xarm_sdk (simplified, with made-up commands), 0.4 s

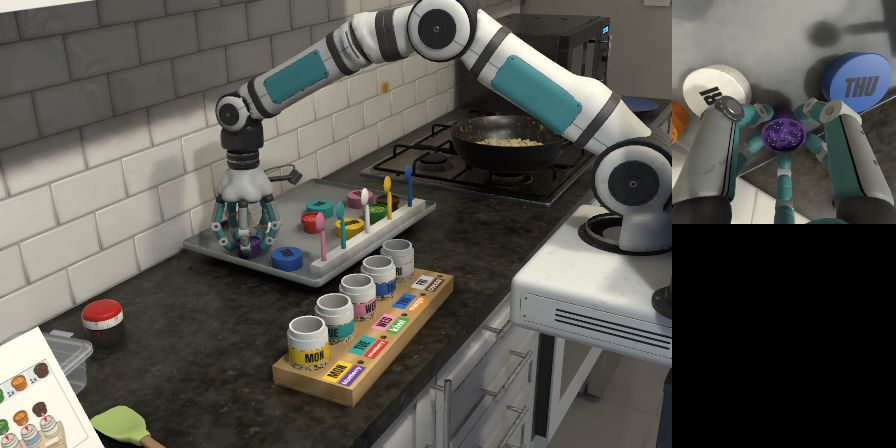R 716 135 55, 0 5 -100, 1 100 5, 50, tips 0 -33 146, 31 -10 147, 19 27 146, -19 26 147, -31 -10 147. Base. Camera -153 1090 616, 53 -76 -38, -83 -56 -4
arm.set_servo_cartesian([715.9, 135.1, 55.3, 177.0, -0.1, 179.7])
arm.set_gripper_position(267)
arm.move_thumb(0.0, -33.4, 146.2)
arm.move_index(30.6, -9.6, 147.1)
arm.move_middle(19.3, 26.7, 146.4)
arm.move_ring(-18.6, 26.0, 146.7)
arm.move_little(-30.8, -9.8, 147.2)
base.move(0.0, 0.0, 0.0)

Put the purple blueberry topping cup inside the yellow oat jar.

arm.set_servo_cartesian([716.0, 135.1, 55.5, 177.1, -0.2, 179.2])
arm.set_gripper_position(176)
arm.move_thumb(0.0, -28.5, 145.7)
arm.move_index(22.0, -6.8, 144.2)
arm.move_middle(14.5, 20.6, 144.7)
arm.move_ring(-13.3, 18.6, 144.2)
arm.move_little(-22.0, -6.9, 144.3)
